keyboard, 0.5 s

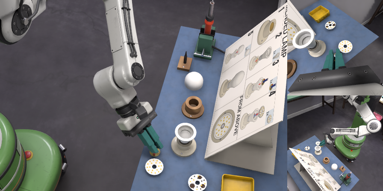R 30 1091 601, 52 69 -49, -69 0 -73, 9. Camera 1126, 0 82 58, 100 0 0

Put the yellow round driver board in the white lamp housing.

> d2 r20 x3
